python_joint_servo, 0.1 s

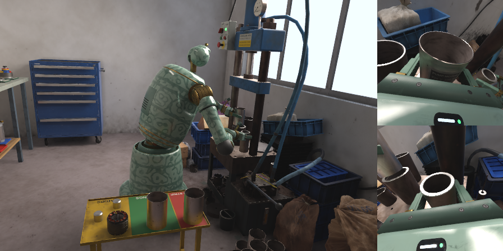R joints 42 36 -57 115 -26 -51 -92, 622 -102 591, 93 29 -21, 30 -95 0, 62. L joints 73 47 -65 112 17 -31 -119, 694 99 684, 77 -58 -28, -60 -80 2, 83. Torso joints 36. Base. Camera -425 -1518 1141, 38 88 -28, 93 -38 5
right.servo_j([0.736, 0.624, -0.987, 2.013, -0.456, -0.895, -1.609])
right.gripper.move(0.062)
left.servo_j([1.269, 0.818, -1.133, 1.958, 0.301, -0.543, -2.077])
left.gripper.move(0.083)
torso.move(0.036)
base.move(0.000, 0.000, 0.000)

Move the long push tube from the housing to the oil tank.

right.servo_j([0.699, 0.580, -0.969, 2.000, -0.496, -0.956, -1.589])
right.gripper.move(0.052)
left.servo_j([1.276, 0.820, -1.135, 1.930, 0.336, -0.493, -2.062])
left.gripper.move(0.073)
